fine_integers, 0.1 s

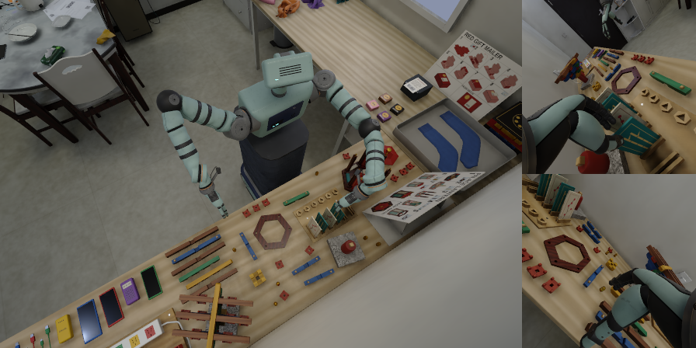R 315 -460 954, 0 0 -100, 100 0 0, 81, tips 13 -10 103, 18 89 104, 3 90 105. L 592 -11 956, 0 0 -100, 0 100 0, 20, tips 13 -23 104, 18 -55 105, 3 -56 105. Base. Camera 765 -464 2052, -40 19 -90, 51 86 -4
31469,-46046,95385,-22175,-22196,15,8060,1262,-1034,10330,1783,8898,10428,340,8962,10528,59171,-1120,95607,-72,-31396,-19,1975,1282,-2311,10446,1755,-5516,10492,341,-5577,10533,0,0,0

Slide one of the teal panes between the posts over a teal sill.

31468,-46012,95399,-22170,-22195,19,8060,1258,-1031,10331,1785,8896,10429,337,8960,10529,59197,-1220,93344,-71,-31391,-17,1995,1310,-2291,10444,1752,-5522,10490,345,-5521,10531,-12,10,-1
